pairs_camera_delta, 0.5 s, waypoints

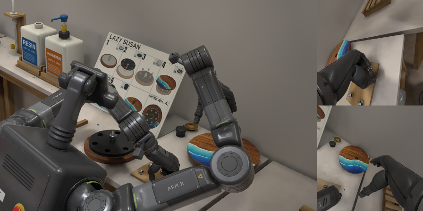R 152 27 1411, -8 89 45, 72 -26 64, 96, tips 15 -12 123, 21 106 124, 4 106 125, -13 107 122, -28 104 102. L 18 251 1478, -8 89 45, -100 -7 -3, 6, tips 17 -31 106, 18 -60 108, 7 -44 74, -10 -40 66, -21 -39 59. Camera 890, 7 -89 -45

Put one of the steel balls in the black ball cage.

R: position x=+0 y=+0 z=+0 | L: position x=-3 y=-13 z=-4 grip=-6 thumb thumb_x=+1 thumb_y=-6 thumb_z=-3 index index_x=+1 index_y=+7 index_z=-4 middle middle_x=+0 middle_y=+0 middle_z=-3 ring ring_x=+0 ring_y=+0 ring_z=-3 little little_x=+0 little_y=+0 little_z=-3
